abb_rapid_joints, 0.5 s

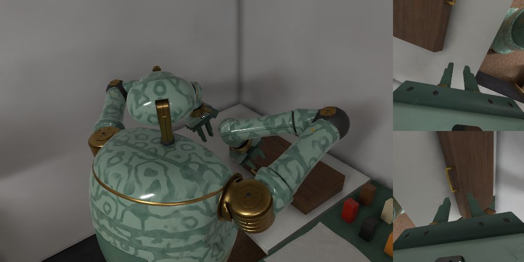R joints 117 21 -105 130 111 -114 78, 420 -92 161, 50 -19 -84, 79 -31 54, 40. L joints 105 44 -87 123 118 -100 4, 442 130 180, 21 -15 -97, -93 28 -25, 25. Torso joints 299. Base. Camera -436 -487 923, 66 50 -56, 56 -82 -7
T_ROB_R: MoveAbsJ [117.5,20.8,-104.8,130.3,110.6,-114.2,78.0], vmax, fine, tool0;
T_ROB_R: g_MoveTo 39.8;
T_ROB_L: MoveAbsJ [105.2,44.0,-86.5,123.4,118.4,-100.4,3.7], vmax, fine, tool0;
T_ROB_L: g_MoveTo 24.8;
Set_torso [298.9];
Set_base [0.0,0.0,0.0];

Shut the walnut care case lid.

Stop;
